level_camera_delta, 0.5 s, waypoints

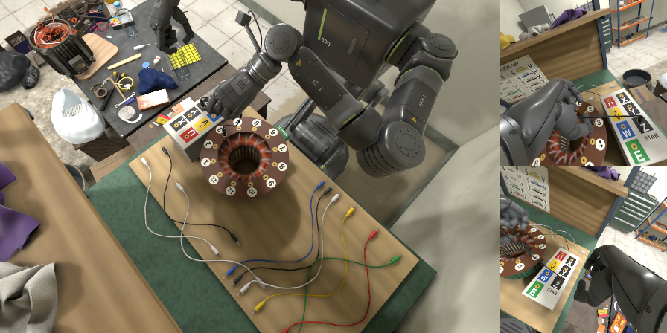R -202 525 557, 25 94 -23, -68 0 -73, 15, tips 17 26 106, 17 67 107, 6 44 74, -10 40 66, -22 39 59. L -88 551 386, -35 93 14, 69 15 71, 14, tips 17 -26 106, 17 -68 108, 6 -43 74, -10 -41 66, -22 -40 59. Base. Camera 832, -2 93 37, 100 2 0

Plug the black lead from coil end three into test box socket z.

R496502502500500500501t500500500i500500500m500500500r500500499l501500499 L585490415499485488499i500500500m499500500r500501501l501501501 B500499497
